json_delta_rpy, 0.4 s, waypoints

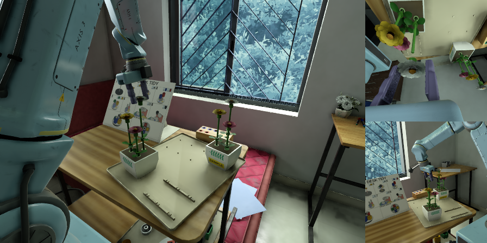R 495 158 1061, 0 -21 -98, 100 -2 0, 45. Camera 42 -266 1232, 79 47 -40, 52 -86 0

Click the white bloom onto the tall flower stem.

{"arm": {"position": {"x": 0.3, "y": 6.1, "z": -3.9}, "rotation": {"roll": -0.4, "pitch": -2.7, "yaw": 1.0}, "grip": 0.52}}
